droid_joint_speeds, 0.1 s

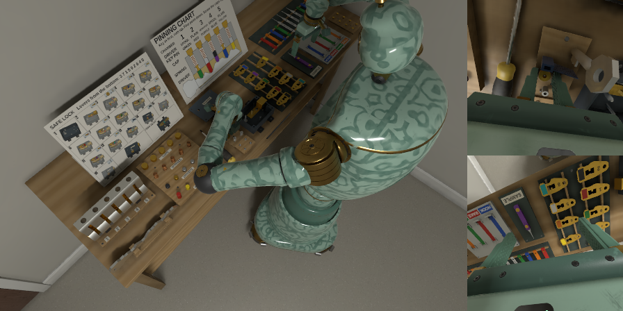R joints 93 68 -89 124 -126 110 -150, 381 -294 1045, 0 0 -100, 15 99 0, 110. L joints 60 38 -77 108 96 -108 -79, 407 156 884, 0 0 -100, -2 -100 0, 25. Torso joints 377. Base. Camera 28 653 1950, 25 -37 -89, -78 -63 4

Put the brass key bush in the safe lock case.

[0.00, 0.00, 0.00, 0.00, 0.00, 0.00, 0.00, 0.00, 0.00, 0.00, 0.00, 0.00, 0.00, 0.00, 0.00, 0.91, 0.000, 0.000, 0.000, 0.00]
